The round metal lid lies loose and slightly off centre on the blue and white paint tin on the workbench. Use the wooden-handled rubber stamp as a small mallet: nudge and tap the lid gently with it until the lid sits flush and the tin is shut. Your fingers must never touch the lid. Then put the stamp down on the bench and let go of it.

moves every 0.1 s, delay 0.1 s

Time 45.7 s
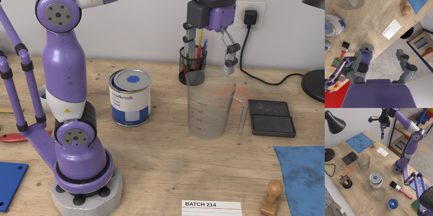C539 R521590391500600500563500423082

hold
R505504498500501500500
R513510494500502500500
R521518490500503500500
R528525487500503500500
R530529486500503500500
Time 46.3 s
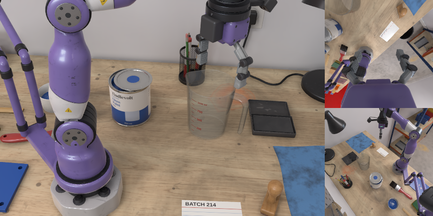C539 R528596388499600500561501421082

R530531486500503499500
R530532487499503499500
R528533487
R527534487500502499500
R527535488
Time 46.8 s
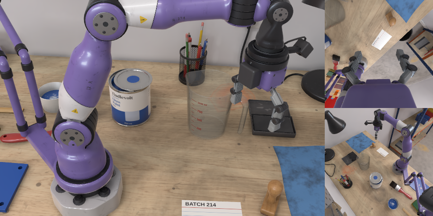C539 R544614380499600500557500418082

R526536489
R525538489
R521535491
R515530494500499499500
R509523496500498499500
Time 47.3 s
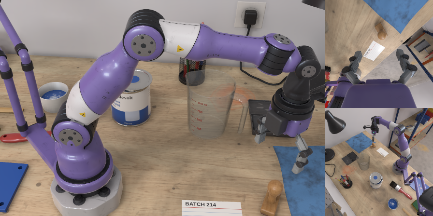C539 R556633374499600500556501417082

R505516498
R502509499500499499500
hold
hold
hold
R500508500500500500471
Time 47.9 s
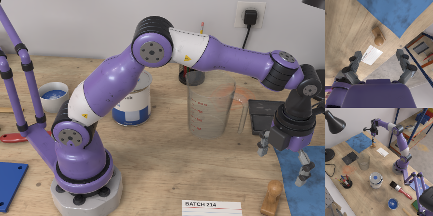C539 R558639373500600500558500419082

R501517500
R501522500
R500523500
R500522500
R500518500
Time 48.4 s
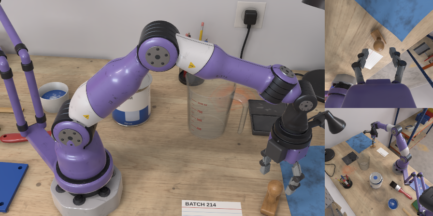C539 R558650373500600500558500419053

R500513500
R500507500
R500503500
R500501500
R500500500500500500460
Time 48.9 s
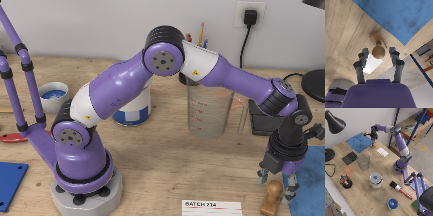C539 R558655373500600500558500419053

R500500500500500500460
R500500500500500500460
hold
R500500500500500500462
hold
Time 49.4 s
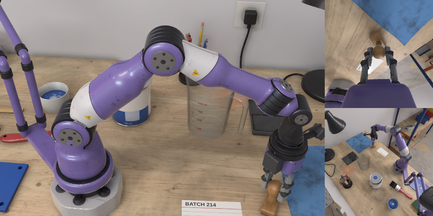C539 R558655373500600500558500419029

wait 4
R498488502500502500500
R495475504500505500500
R489464510500506500500
R483458517500505500500
R478458522
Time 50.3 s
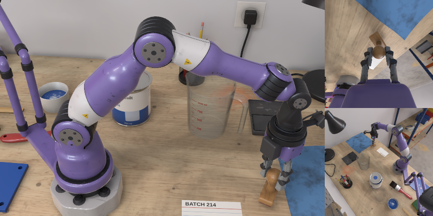C539 R555642377501600500552500415029

R475461525500501501500
R473464528500499501500
R471467530501497501500
R469470531501496501500
R468473533500494501500
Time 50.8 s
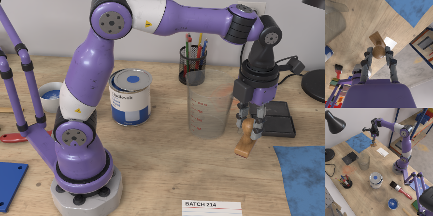C539 R540622392501600500553499415029

R468475535500492501500
R468478536501491501500
R467482537501489501500
R467486539501488501500
R467491541500487501500
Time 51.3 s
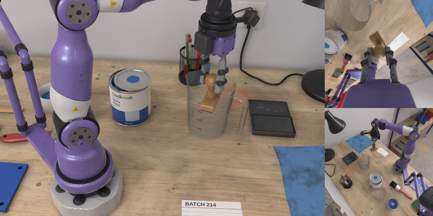C539 R524611409501600500565499424029

R468497542500486501500
R470505542501487500500
R472513542501488500500
R477523541500491501500
R483530538501494501500
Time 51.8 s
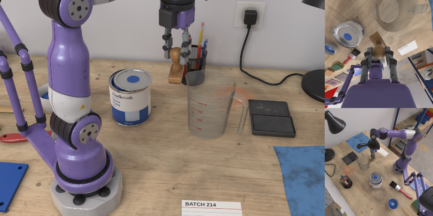C539 R506612434501600500582499443029

R489530530
R494527520
R498521513
R499514508
R500507504
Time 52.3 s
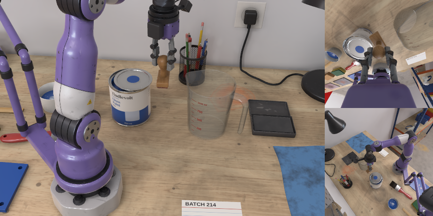C539 R502625446500600500584500446029

hold
hold
hold
R496500500500501500500
R492500500
R491500500
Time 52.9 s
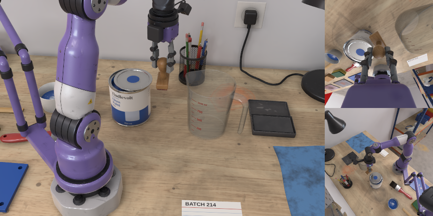C539 R501627447500600501584500445029

R492500500
R494500501
R495500501
hold
R499499500
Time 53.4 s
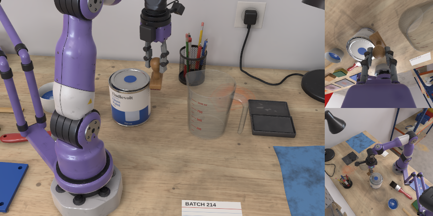C539 R497627447500600501583500445029

R501497500
R503494500
R502488500
R496484500
R483486501
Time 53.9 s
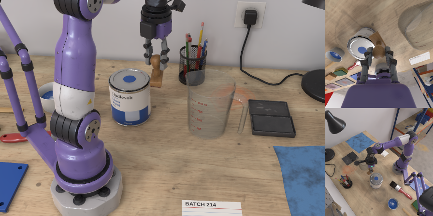C539 R497623447500600501583501445029

R470491503
R464497503
R465501503
R477502502
R491501501
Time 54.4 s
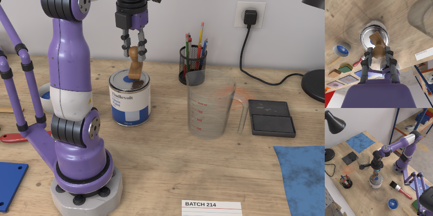C539 R482620449501600501583500445029

R498501500
hold
hold
hold
R500511500
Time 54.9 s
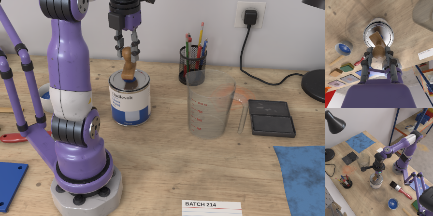C539 R480621449500600501583500445029

R499521500
R499515500
R500505499
R500499499
R500491499
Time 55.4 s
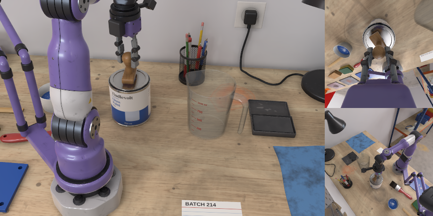C539 R480625449500600501583501445029

R500488500
R500491500
R500496500
R500498500
hold
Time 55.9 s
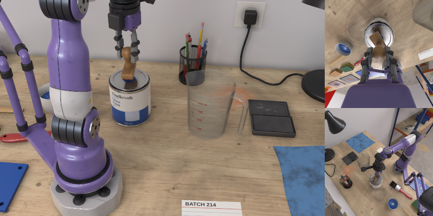C539 R480621449500600501583500445029

R500499500
hold
hold
R508495493500503500500
R517490484500507500500
R526487475499511500500
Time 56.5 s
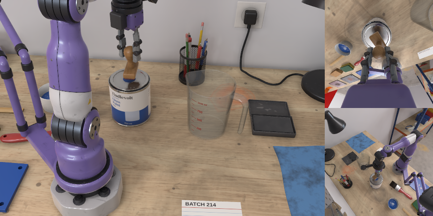C539 R482619447500600501582501442029

R532485469499514500500
R535486466499515499500
R536488465499516499500
R536491465499517499500
R537494465499518499500
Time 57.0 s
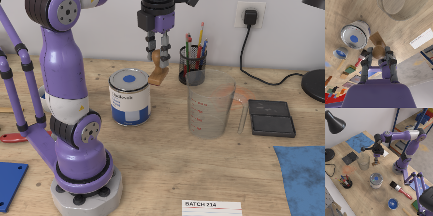C539 R500612429500600501563501422029

R537498465499518500500
R537501465499517500500
R536505465499515499500
R536508465500514499500
R536512465500513499500
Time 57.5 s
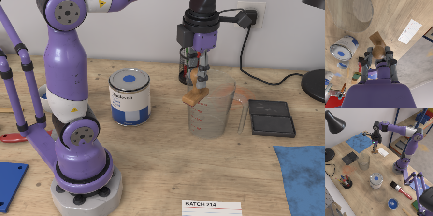C539 R520612410500600501536501407029

R536515466499511499500
R535518468499509499500
R534521468499507499500
R532525469499505499500
R531529471499503499500
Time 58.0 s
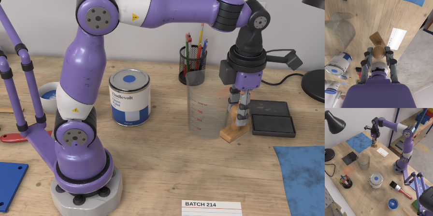C539 R541623390500600501519501402029

R529532472
R527535474
R525538477499497499500
R522540480499495499500
R516537485500494499500
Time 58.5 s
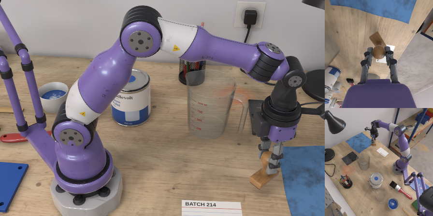C539 R554641377500600500520500402029

R510530490500494500500
R505522495500494500500
R502515498500495499500
R501509500
R500505500500500500521
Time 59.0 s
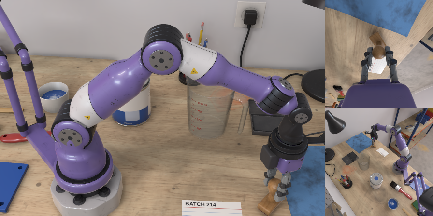C539 R558654373501600501530500405029

hold
hold
hold
hold
hold
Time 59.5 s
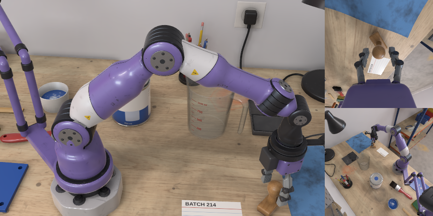C539 R558655373500600501530501405050

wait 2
R500489500500500500532
R500477500
R500467500
R500462500
R500465500
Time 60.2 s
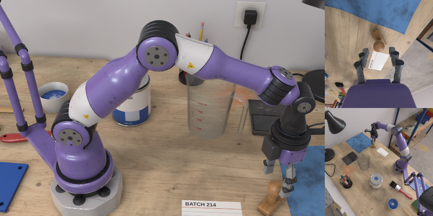C539 R558646373501600501530500405056

R500472500
R500485500
R500496499
hold
hold
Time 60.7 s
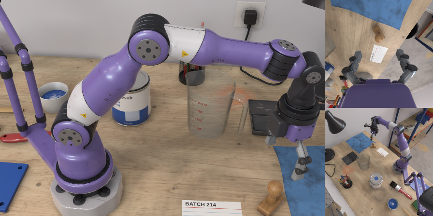C539 R558633373501600501530501405082

hold
hold
hold
hold
hold
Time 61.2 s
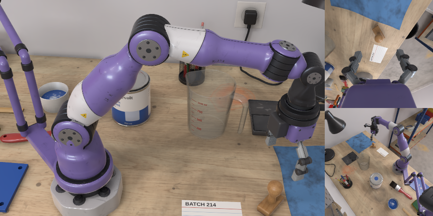C539 R558634373500600501530501405082

hold
hold
hold
hold
hold
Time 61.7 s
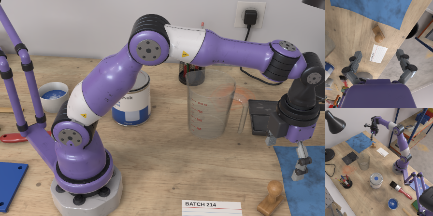C539 R558634373500600501530501405082

done
